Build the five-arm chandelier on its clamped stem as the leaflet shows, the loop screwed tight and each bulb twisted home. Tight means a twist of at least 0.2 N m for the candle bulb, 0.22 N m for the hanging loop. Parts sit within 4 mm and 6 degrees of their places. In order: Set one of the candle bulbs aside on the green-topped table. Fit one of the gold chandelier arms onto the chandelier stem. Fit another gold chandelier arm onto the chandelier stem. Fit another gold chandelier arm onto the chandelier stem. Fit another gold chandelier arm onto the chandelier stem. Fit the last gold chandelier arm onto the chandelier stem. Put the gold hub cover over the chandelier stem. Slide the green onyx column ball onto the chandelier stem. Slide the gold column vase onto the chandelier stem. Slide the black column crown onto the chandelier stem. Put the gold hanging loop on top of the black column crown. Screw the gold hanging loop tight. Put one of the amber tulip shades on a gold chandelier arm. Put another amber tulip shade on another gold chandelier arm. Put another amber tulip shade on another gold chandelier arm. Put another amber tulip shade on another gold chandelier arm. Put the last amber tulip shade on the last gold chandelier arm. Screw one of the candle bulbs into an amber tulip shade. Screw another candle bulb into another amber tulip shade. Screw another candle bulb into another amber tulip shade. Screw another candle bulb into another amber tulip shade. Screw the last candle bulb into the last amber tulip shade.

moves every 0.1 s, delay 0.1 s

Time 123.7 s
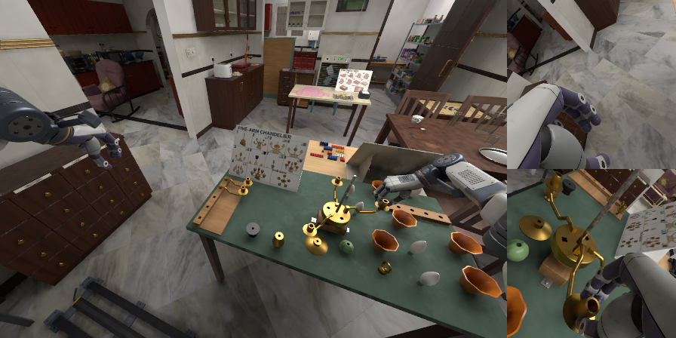C539 R631631357493600498404494527016t515530624i523562626m506560625r490543556l478542551e623568285 L395573349499600508518509402034t515478624i524429625m507429626r490460566l479461559e362547249 E500540

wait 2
R501499500500501500500
R502498500
R502498500500501500500
R502498500500501500500
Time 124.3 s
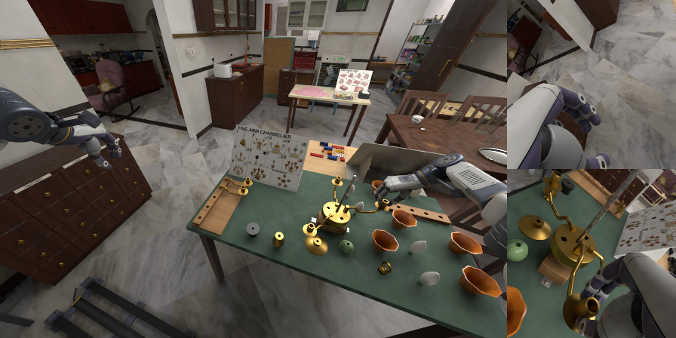C539 R631631357493600498404494528016t515530624i523562626m506560625r490543556l478542551e623568285 L395573349499600508518509402034t515478624i524429625m507429626r490460566l479461559e362547249 E500540

R501501500
R500503501
R498503501
R497501501t501515495i499489496m500496498
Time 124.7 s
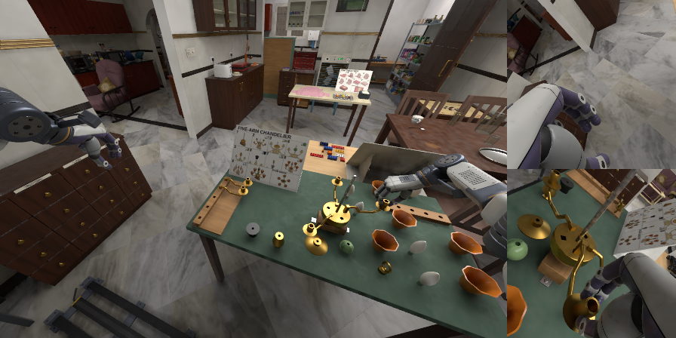C539 R631632358493600498405494529016t515530624i523562626m506560625r490543556l478542551e623568286 L395573349499600508518509402034t515478624i524429625m507429626r490460566l479461559e362547250 E500540

R498501499
R500500498
R501500498
R502500499
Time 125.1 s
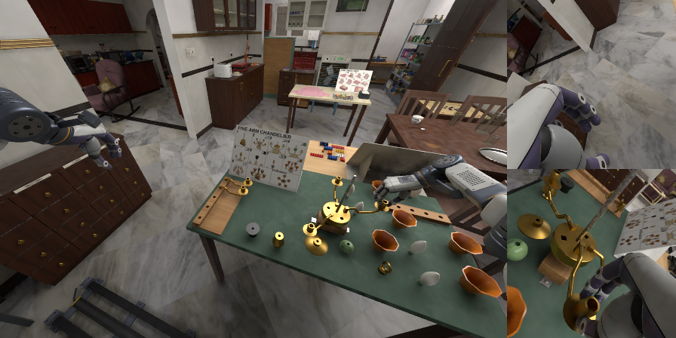C539 R631632357493600498405494529016t515531624i524562626m505561625r490543556l478542551e624568285 L395573349499600508518509402034t515478624i524429625m507429626r490460566l479461559e362547249 E500540

R502500500
R502499501
R501499502
R500499502
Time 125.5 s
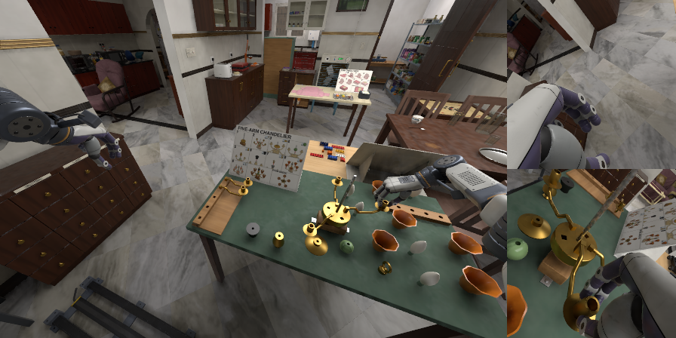C539 R631632357493600498405494529015t515531624i524563626m506561625r490543556l478542551e623569286 L395573349499600508518509402034t515478624i524429625m507429626r490460566l479461559e362547249 E500540

R499500500
R498500499
R499501498
R500501499
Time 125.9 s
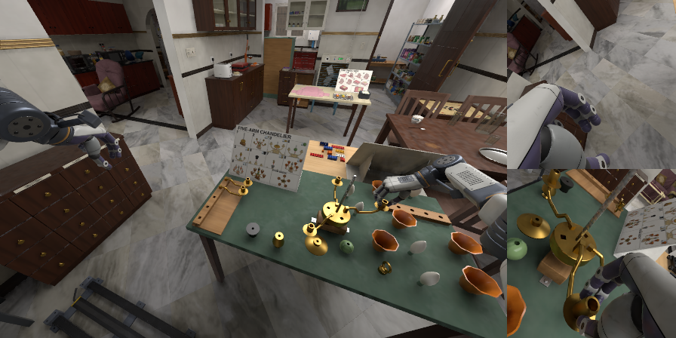C539 R631632358493600498405494529015t514531624i524562626m506561625r490543556l478542551e623569285 L395573349499600508518509402034t515478624i524429625m507429626r490460566l479461559e362547249 E500540

R501501500
R501501500
hold
hold
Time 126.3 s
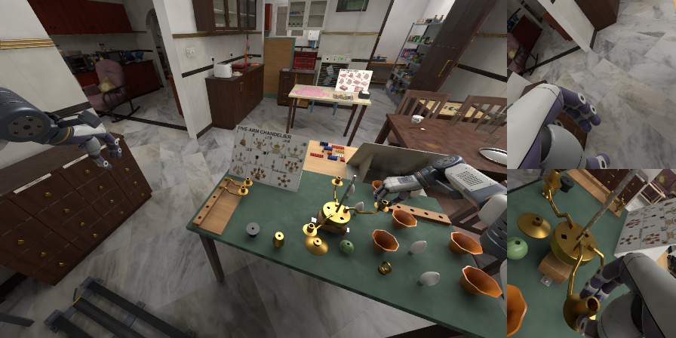C539 R631633357493600498405494529015t515531624i524562626m506561625r490543556l478542551e623569286 L395573349499600508518509402034t515478624i524429625m507429626r490460566l479461559e362547249 E500540

hold
hold
R499500499500500499500
R499501499500500498500e505496495
R499503498500500497500e506494494
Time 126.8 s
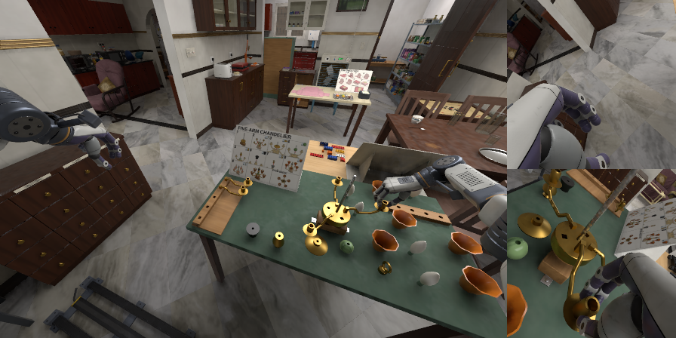C539 R631633357494600498405495529015t515531624i524562626m505561625r490543556l478542551e624568284 L395573349499600508518508402034t515478624i524429625m507429626r490460566l479461559e362547249 E500540

R499504498500500497500
R500505499
R500507499
R501507500
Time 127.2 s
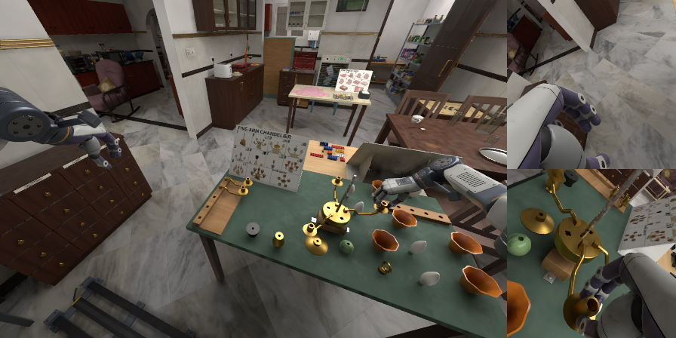C539 R631635357497600498404498529015t515531624i524562626m505561625r490543556l478542551e625568283 L395573349499600508518509402034t515478624i524429625m507429626r490460566l479461559e362547250 E500540

R501506500
R500505500
R500503499500500499500
hold
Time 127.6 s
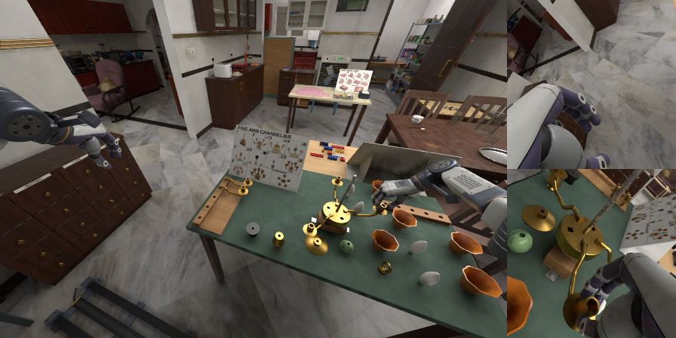C539 R631638357497600498404497529016t515531624i524562625m505560625r490543556l478542551e624569284 L395573349499600508518509402034t515478624i524429625m507429626r490460566l479461559e362547250 E500540

R501500500
hold
hold
hold
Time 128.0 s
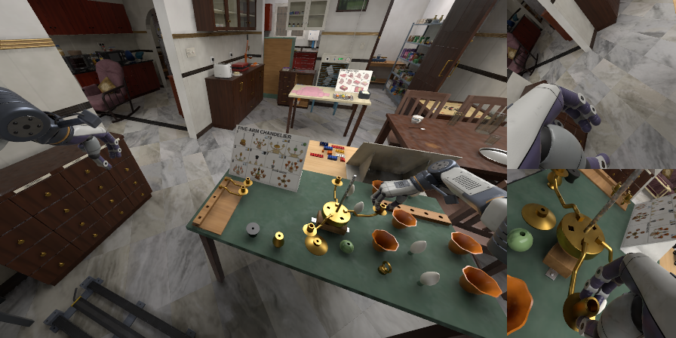C539 R631638357497600498404498529016t515531624i524562625m505560625r490543556l478542551e624569284 L395573349499600508518509402034t515478624i524429625m507429626r490460566l479461559e362547249 E500540

R500500499t502514496i498488496m501496499
Rt501507498i499494498m500498499
Rt499500500i499500500m499500500
Rt499498500i500502500m499502500
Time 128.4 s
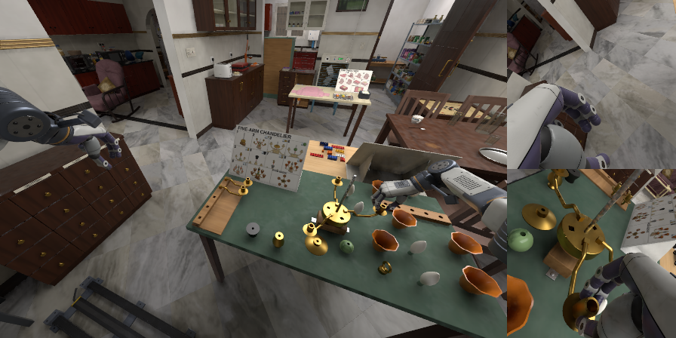C539 R631638357497600498404498529017t515530624i524562625m506561625r490543556l478542551e624569284 L395573349499600508518509402034t515478624i524429625m507429626r490460566l479461559e362547250 E500540

Rt500496500i500504500m500504500
Rt500493500i500508500m501509500r500499502l500499501
Rt500495500m501509500r500500504l501497503
Rr500498506l500498504
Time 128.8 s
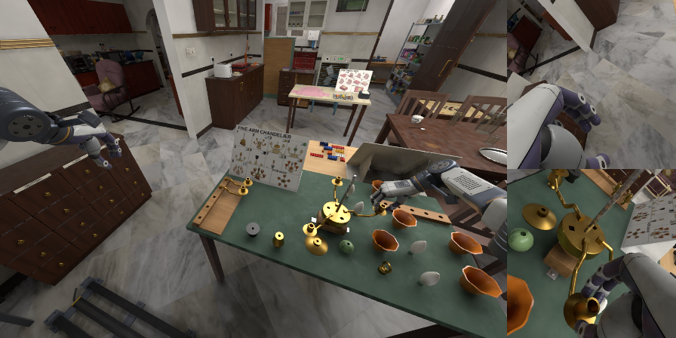C539 R631638357498600498404498529031t515523624i524570626m506569625r490542558l478541552e624569284 L395573349499600508518509402034t515478624i524429625m507429626r490460566l479461559e362547250 E500540

Ri500501500r500499503l501498504
Rr500500502l501500505
Rr500500502
hold
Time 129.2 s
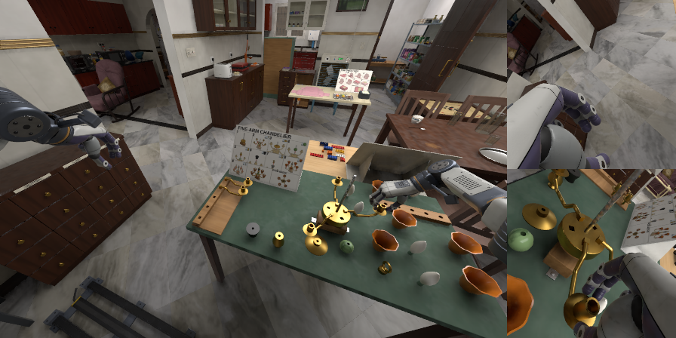C539 R631638357498600498404498529034t514523624i524571626m506572625r490542562l479539558e624569284 L395573349499600508518509402034t515478624i524429625m507429626r490460566l479461559e362547250 E500540

Rr500500502l500500502
Rr500500502
R500497500
R500492500r500499501
R499481500500503500500
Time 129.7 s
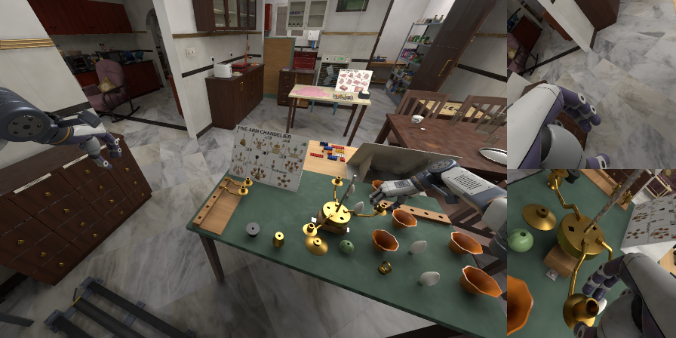C539 R631636357498600498404498529034t514523624i524571626m506572625r490541565l479539560e625568283 L395573349499600508518509402034t515478624i524429625m507429626r490460566l479461559e362547249 E500540

R497466500500507500500r500499501
R493456498501514501500
R486455496501523501500
R481457495501530501500
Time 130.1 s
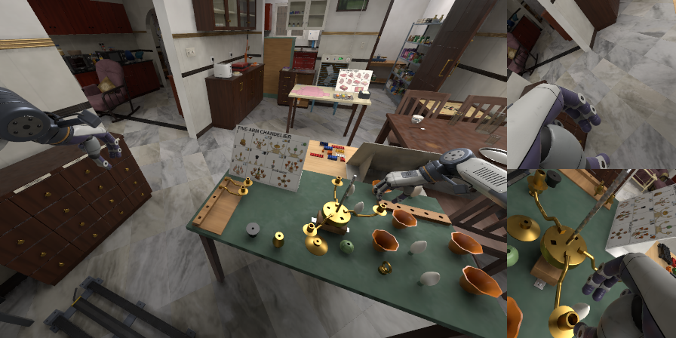C539 R628620356497600499412498548034t514523624i524571626m506572625r490540566l479539560e634560270 L395573349499600508518509402034t515478624i524429625m507429626r490460566l479461559e362547249 E500540

R478455495502534501500e521480450
R476452494502536501500e516483454
R475452494502536502500e509488463
R475454495502535501500
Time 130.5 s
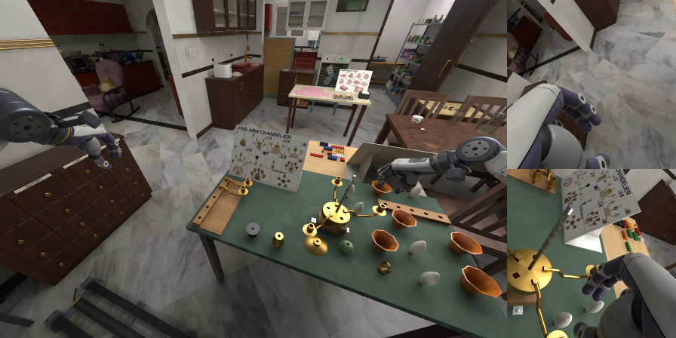C539 R620604354497600503441496581034t514523624i524571626m506572625r490540566l479539560e640555256 L395574349499600508518509402034t515478624i524429625m507429626r490460566l479461559e362547250 E500540

R476454495502535501500
R476454496502536501500
R478455496501535500500
R481462497501530500500
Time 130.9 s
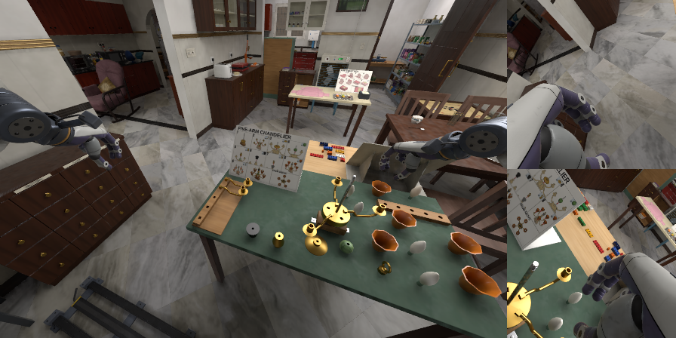C539 R610584352499600507489493599034t514523624i524571626m506572625r490540566l479539560e641552248 L395574349499600508518509402034t515478624i524429625m507429626r490460566l479461559e362547250 E500540

R486471498501523500500
R492484499501513500500
hold
hold
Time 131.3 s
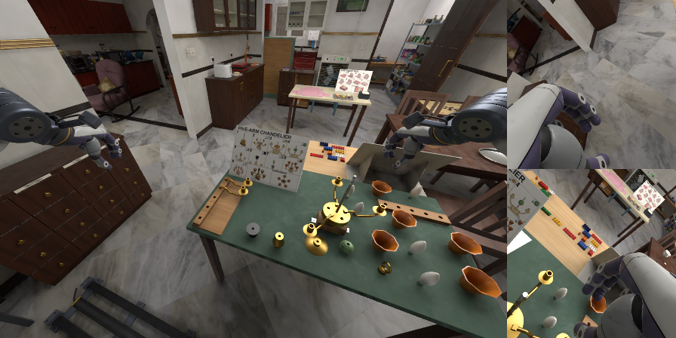C539 R605574351502600510516490598034t514523624i524571626m506572625r490540566l479539560e641550252 L395574349499600508518508402034t515478624i524429625m507429626r490460566l479461559e362547249 E500540

R501501500499500500500
hold
hold
B500500499
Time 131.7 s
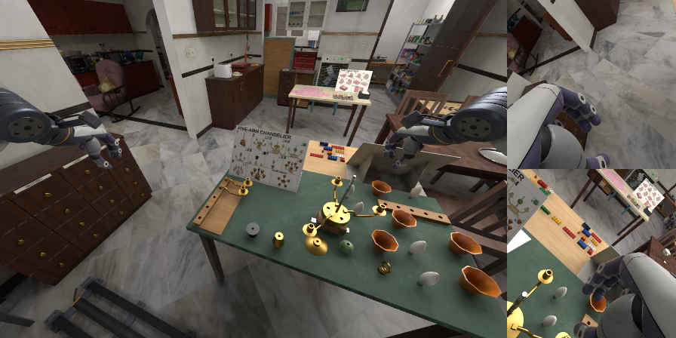C539 R605574351502600509516491598034t514523624i524571626m506572625r490540566l479539560e640550253 L395574349499600508518509402034t515478624i524429625m507429626r490460566l479461559e362547249 E500540

B499498493
B498494483
B496489470
B495485458
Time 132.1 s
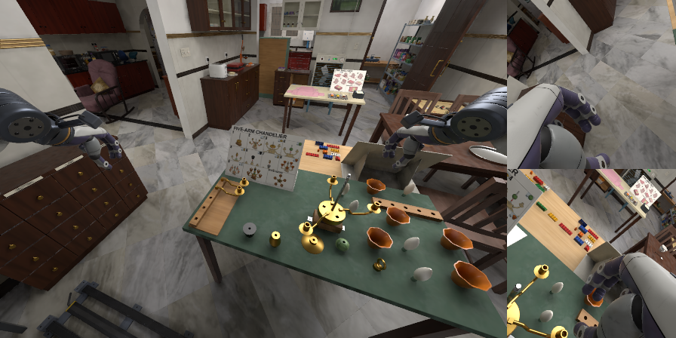C539 R605574351502600509516491598034t514523624i524571626m506572625r490540566l479539560e641550253 L395574349499600508518508402034t515478624i524429625m507429626r490460566l479461559e363547249 E500540

B494481447
B494478439
B494475433
B495473427
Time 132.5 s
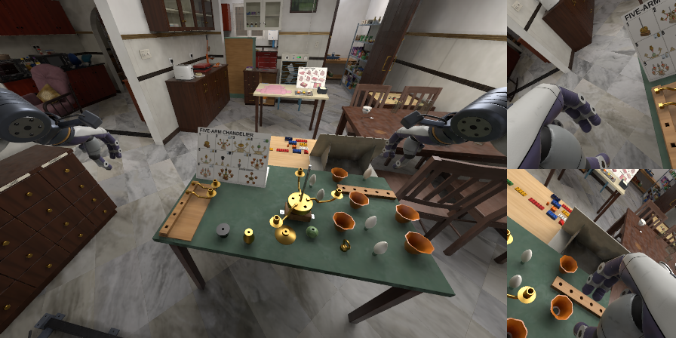C539 R605574351502600509516491598034t514523624i524571626m506572625r490540566l479539560e640550253 L395574349499600508518508402034t515478624i524429625m507429626r490460566l479461559e362547249 E500540

B497472425
B498471424
B499471425
B501472427
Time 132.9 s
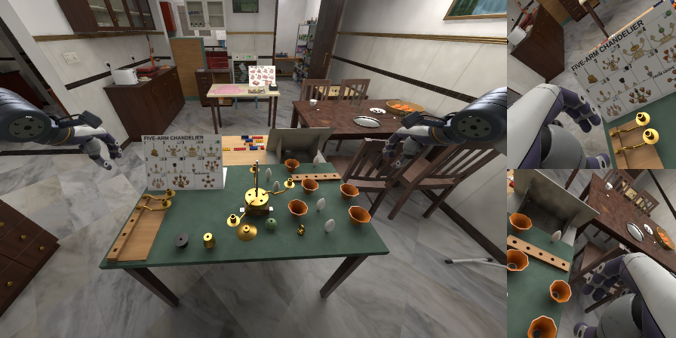C540 R605574351502600509516491598034t514523624i524571626m506572625r490540566l479539560e640550252 L395574349499600508518508402034t515478624i524429625m507429626r490460566l479461559e362547249 E500540

B503475432
B504478439
R498500500 B504482449
B504485459
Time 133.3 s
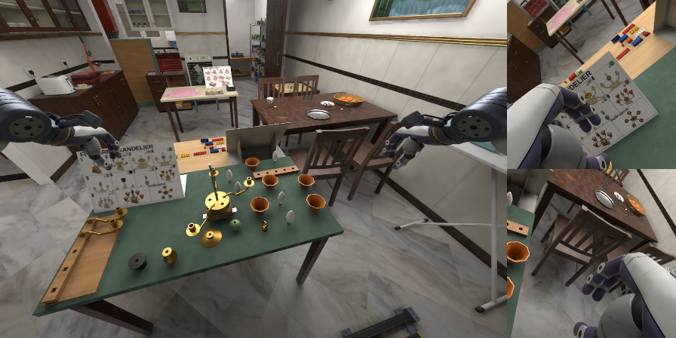C539 R605574351501600509516491598034t514523624i524571626m506572625r490540566l479539560e640550252 L395574349498600508518508402034t515478624i524429625m507429626r490460566l479461559e361547249 E500540

B503490471
B502494483
hold
hold
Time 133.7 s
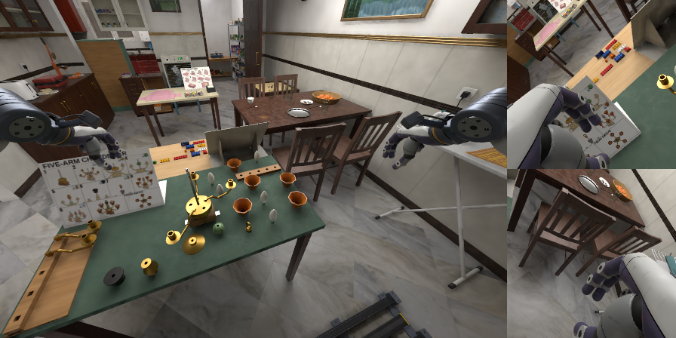C539 R605574351501600509516491598034t514523624i524571626m506572625r490540566l479539560e640550253 L395574349498600508518508402034t515478624i524429625m507429626r490460566l479461559e361547250 E500540

hold
hold
hold
hold
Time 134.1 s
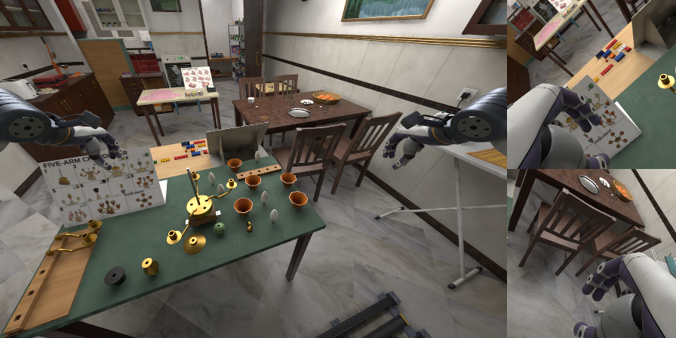C539 R605574351502600509516491598034t514523624i524571626m506572625r490540566l479539560e641550253 L395574349499600508518509402034t515478624i524429625m507429626r490460566l479461559e362547250 E500540

hold
hold
L491510500500493500500t500503500i500497500m500496500
L482521500499485500500t500504500i500496500
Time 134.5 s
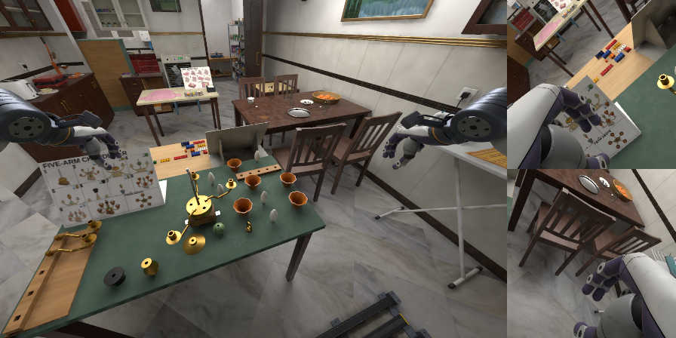C539 R605574351502600509516491598034t514523624i524571626m506572625r490540566l479539560e640550253 L395574349499600509519509402034t515478624i524428625m507429626r490460566l479461559e362547249 E500540

L471534500499477499500
L462543500499470499500
L457549499499467499500
L457548500499466499500
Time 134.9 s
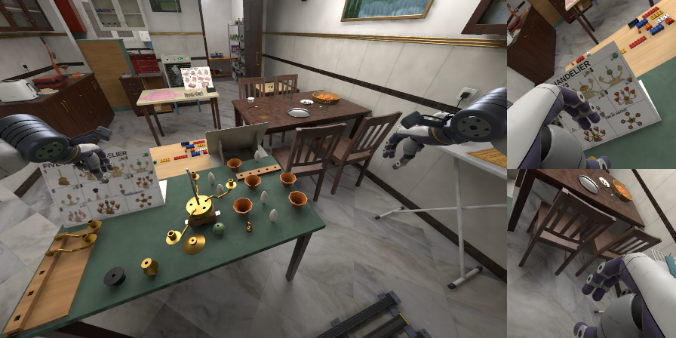C539 R605574351502600509516491598034t514523624i524571626m506572625r490540566l479539560e640550253 L379592349497600506558506419041t515481624i524425625m507425626r490460566l479461559e362550249 E500540

L457549500498466499500
L457549500498466500500
L457548500499466500500e507503522
L457548500500466499500e508503527
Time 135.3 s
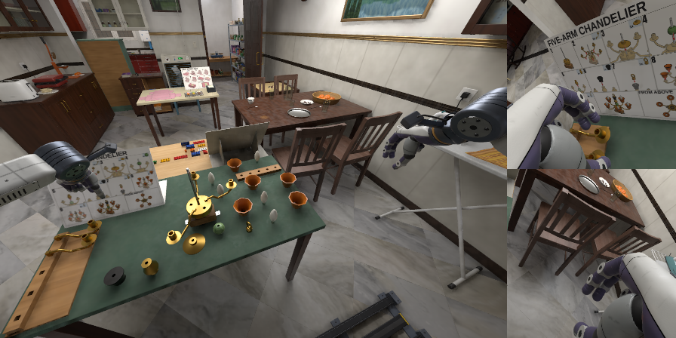C539 R605574351502600509516491598034t514523624i524571626m506572625r490540566l479539560e640550253 L363610348497600502587504451042t515481624i524425625m507425626r490460566l479461559e363552254 E500540

L458547500500466499500
L457548500499466499500
L457548500499467499500
L459546500500467499500
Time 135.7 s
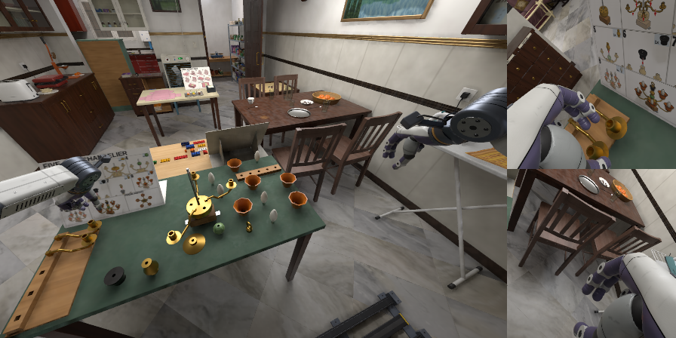C539 R605574351502600509516491598034t514523624i524571626m506572625r490540566l479539560e640550253 L343633348498600500600502504042t515481624i524425625m507425626r490460566l479461559e369557270 E500540

L467538500500473499500
L477527500500481500500
L488514500500490500500
hold
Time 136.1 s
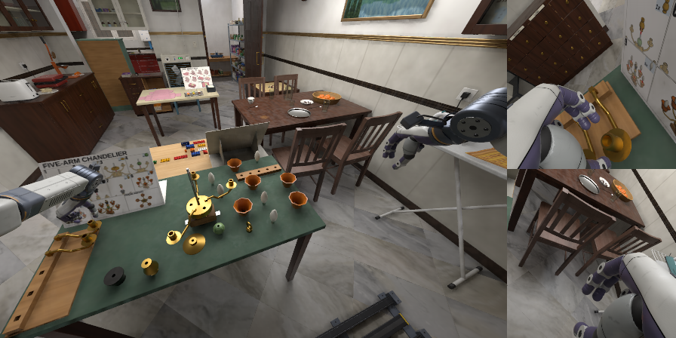C539 R605574351502600509516491598034t514523624i524571626m506572625r490540566l479539560e640550253 L332645348499600499594501533042t515481624i524425625m507425626r490460566l479461559e377566281 E500540

hold
L500499500
L499501500
L499505500500500501500
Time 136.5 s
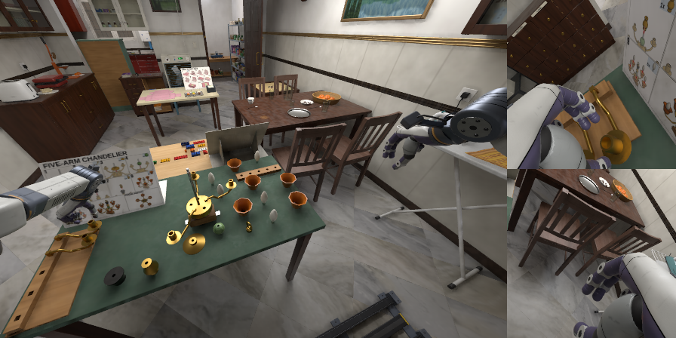C539 R605574351502600509516491598034t514523624i524571626m506572625r490540566l479539560e640550253 L332645348499600499594501534042t515481624i524425625m507425626r490460566l479461559e377566282 E500540

L500511500
L500518500500499501500
L500523500
L500519500
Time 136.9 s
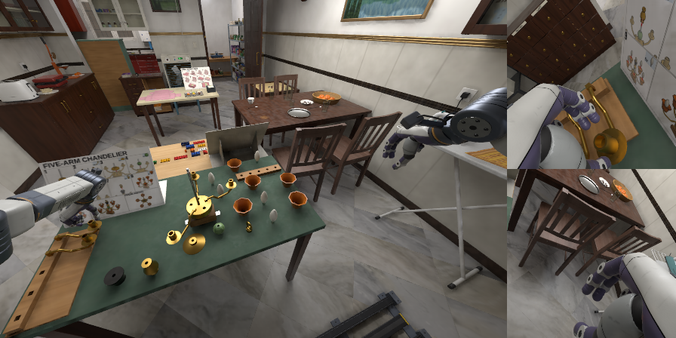C539 R605574351502600509516491598034t514523624i524571626m506572625r490540566l479539560e640550253 L332652348498600499594502535042t515481624i524425625m507425626r490460566l479461559e379570284 E500540

L500512500
L499505500
hold
hold
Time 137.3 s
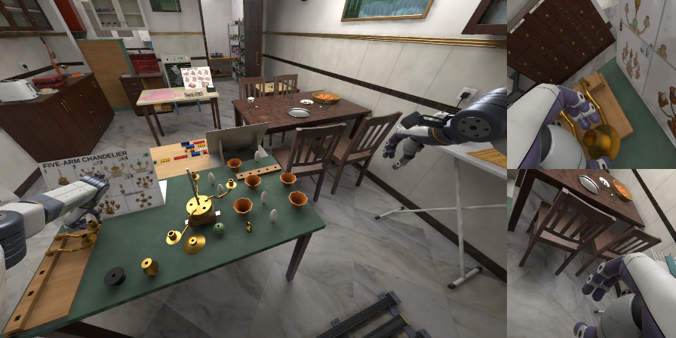C539 R605574351502600509516491598034t514523624i524571626m506572625r490540566l479539560e640550253 L332655348498600499594502535042t515481624i524425625m507425626r490460566l479461559e380572285 E500540

Lt500493500i500506500m500507500
Lt500487500i500512500m500513500
Lt500487500i500512500m500513500
Lt500490500i500511500m500506499
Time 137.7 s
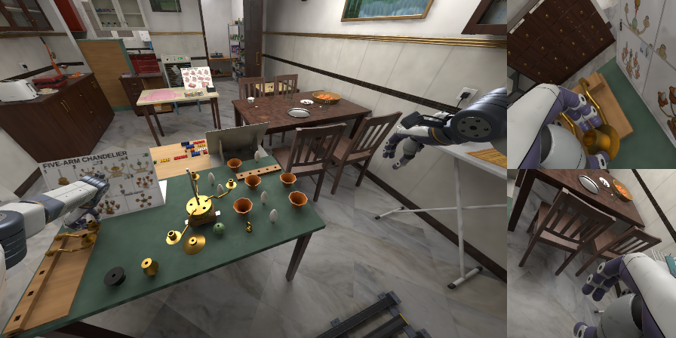C539 R605574351502600509516491598034t514523624i524571626m506572625r490540566l479539560e640550253 L332655348498600499594502534021t515472625i524435625m507436626r490460566l479461559e380572285 E500540

Lt500502500i500505500m500505499
Lt501497499i499501500m499504499
Lt501489496i498503498m499506498r500499498l500499499
Lt502481494i498506497m499507497r500500497l501500497
